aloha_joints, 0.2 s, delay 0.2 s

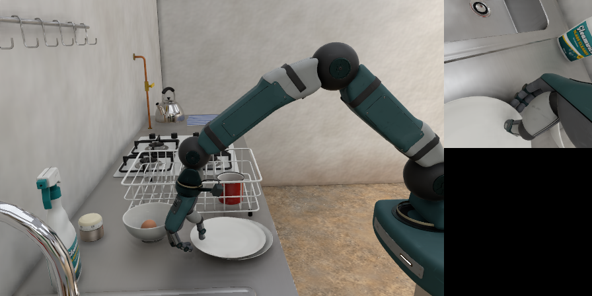R joints 5 38 90 40 -29, 608 -51 948, -38 -26 -89, 84 32 -45, 24, tips 15 27 124, 24 66 125, 7 66 125. Torso joints 648. Camera 556 709 1435, -3 -95 -30, -100 3 -2
[0.086, 0.663, 1.577, 0.699, -0.508, 0.25, 0.015, 0.027, 0.124, 0.024, 0.066, 0.125, 0.007, 0.066, 0.125, 0.648]

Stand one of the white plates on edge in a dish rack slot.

[0.086, 0.677, 1.579, 0.683, -0.507, 0.23, 0.015, 0.028, 0.124, 0.024, 0.066, 0.125, 0.007, 0.065, 0.125, 0.648]
